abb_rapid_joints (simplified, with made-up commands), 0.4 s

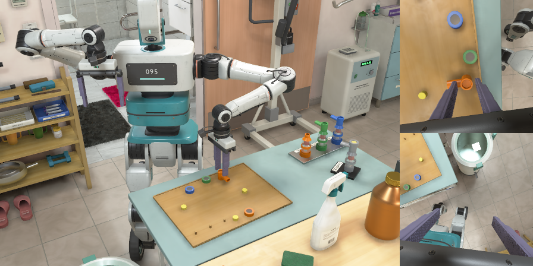R joints 134 44 -96 116 -51 98 -107, 321 -160 361, 0 0 -100, 1 -100 0, 128. L joints 84 73 -105 133 -106 76 7, 307 283 50, -1 0 -100, -83 -56 0, 44. Torso joints 378. Base. Camera 1713 281 1030, -87 -5 -50, -5 100 -2
T_ROB_R: MoveAbsJ [133.6,43.5,-95.6,116.3,-50.8,97.9,-106.5], v10, fine, tool0;
T_ROB_R: g_MoveTo 128.0;
T_ROB_L: MoveAbsJ [84.0,72.9,-105.2,133.5,-105.9,76.5,6.8], v10, fine, tool0;
T_ROB_L: g_MoveTo 43.7;
Set_torso [377.7];
Set_base [0.0,0.0,0.0];

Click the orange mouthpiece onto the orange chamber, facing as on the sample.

T_ROB_L: MoveAbsJ [83.7,72.8,-105.4,133.3,-106.3,76.1,6.8], v10, fine, tool0;
T_ROB_L: g_MoveTo 18.7;
